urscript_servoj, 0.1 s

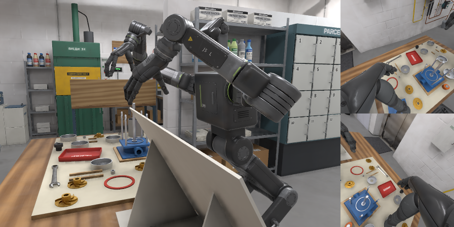R joints 117 34 -69 99 89 -92 50, 467 -75 344, -4 7 -100, 94 34 -1, 96, tips 15 -12 123, 21 106 124, 4 106 125, -13 107 122, -28 104 102. L joints 94 63 -53 106 101 -89 47, 442 235 280, -23 -41 -88, -97 17 17, 96, tips 15 12 123, 21 -106 124, 4 -106 125, -13 -107 122, -28 -104 102. Torso joints 244. Base. Camera 647 971 343, -35 -92 -16, -93 36 1
servoj([2.0355, 0.5895, -1.2113, 1.7312, 1.5519, -1.5998, 0.8714]) # right
rq_move(0) # right
set_thumb([0.015, -0.012, 0.123]) # right
set_index([0.021, 0.106, 0.124]) # right
set_middle([0.004, 0.106, 0.125]) # right
set_ring([-0.013, 0.107, 0.122]) # right
set_little([-0.028, 0.104, 0.102]) # right
servoj([1.6329, 1.0983, -0.9193, 1.8425, 1.7613, -1.5473, 0.8217]) # left
rq_move(0) # left
set_thumb([0.015, 0.012, 0.123]) # left
set_index([0.021, -0.106, 0.124]) # left
set_middle([0.004, -0.106, 0.125]) # left
set_ring([-0.013, -0.107, 0.122]) # left
set_little([-0.028, -0.104, 0.102]) # left
set_torso([0.244])
set_base([0.000, 0.000, 0.0000])

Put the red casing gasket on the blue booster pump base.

rq_move(19) # left
set_index([0.017, -0.106, 0.124]) # left
set_middle([0.004, -0.067, 0.116]) # left
set_ring([-0.013, -0.079, 0.121]) # left
set_little([-0.027, -0.089, 0.108]) # left
set_base([0.000, 0.000, 0.0003])
